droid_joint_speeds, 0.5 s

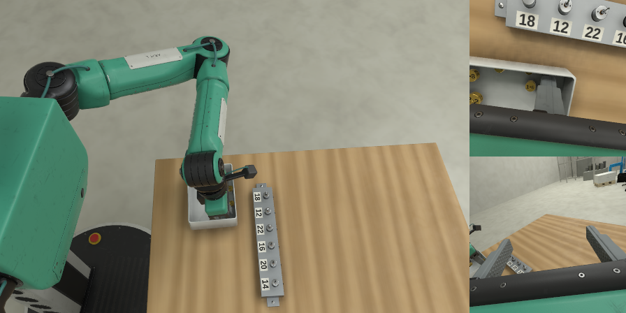R joints 23 35 15 116 -88 68 -27, 585 -308 260, 62 78 -7, 78 -62 -4, 110. L joints 73 36 -80 126 -113 98 93, 466 104 35, 20 1 -98, 11 -99 1, 0. Torso joints 529. Camera 543 -327 981, -6 53 -85, 100 7 -3

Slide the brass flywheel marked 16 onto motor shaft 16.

[0.00, 0.00, 0.00, 0.00, 0.00, 0.00, 0.00, 0.00, -0.02, 0.12, -0.14, 0.32, -0.47, 0.02, 0.07, 0.77, 0.000]
